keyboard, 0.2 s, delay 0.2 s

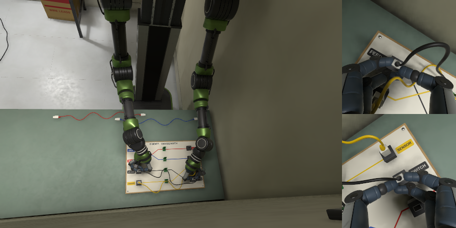R 32 1128 174, -8 87 -49, -93 10 34, 0, tips 0 -9 129, 12 16 129, -12 -2 127. L 325 1130 136, 17 83 -54, -87 -13 -47, 0, tips 0 7 126, 12 -17 133, -12 2 126. Base. Camera 1162, 16 89 42, 98 -18 0

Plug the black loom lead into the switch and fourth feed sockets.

R> d1 w1 L> a1 w1
